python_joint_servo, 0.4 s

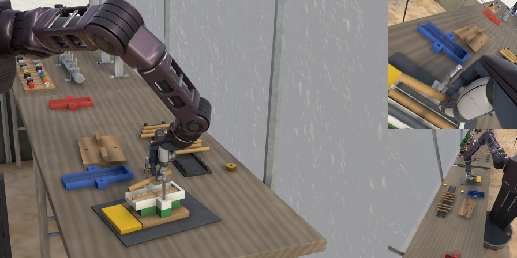R joints 63 128 -119 98 -28 57 64, 60 -458 91, -12 12 -99, 70 72 0, 1, tips 14 30 104, 14 49 105, 6 38 52, -8 36 47, -18 35 43. Torso joints 708. Base. Camera -1125 -852 676, 91 24 -35, 26 -97 2
arm.servo_j([1.098, 2.228, -2.072, 1.716, -0.491, 0.992, 1.111])
arm.gripper.move(0.001)
arm.move_thumb(0.014, 0.030, 0.104)
arm.move_index(0.014, 0.049, 0.105)
arm.move_middle(0.006, 0.038, 0.052)
arm.move_ring(-0.008, 0.036, 0.047)
arm.move_little(-0.018, 0.035, 0.043)
torso.move(0.708)
base.move(0.000, 0.000, 0.000)

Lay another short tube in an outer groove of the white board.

arm.servo_j([1.150, 2.203, -2.131, 1.698, -0.518, 0.964, 1.092])
arm.gripper.move(0.000)
arm.move_thumb(0.014, 0.033, 0.103)
arm.move_index(0.014, 0.046, 0.104)
arm.move_ring(-0.008, 0.036, 0.046)
